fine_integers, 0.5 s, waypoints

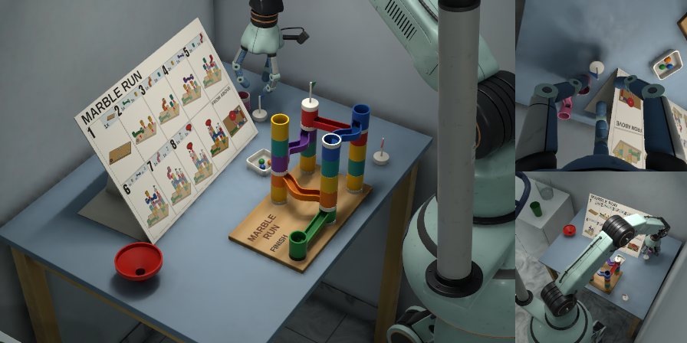R 562 -151 109, 0 11 -99, -18 98 11, 44, tips 0 -30 147, 26 15 147, -26 15 147. Base. Camera -413 1120 1202, 47 -60 -65, -80 -61 -1
56176,-15146,10874,-2893,31118,1705,4378,0,-3019,14666,2565,1494,14655,-2580,1489,14655,0,0,0

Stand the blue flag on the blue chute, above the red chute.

56318,-15331,3339,-2699,31033,1641,4353,0,-3023,14701,2554,1508,14700,-2559,1541,14673,-17,-11,1
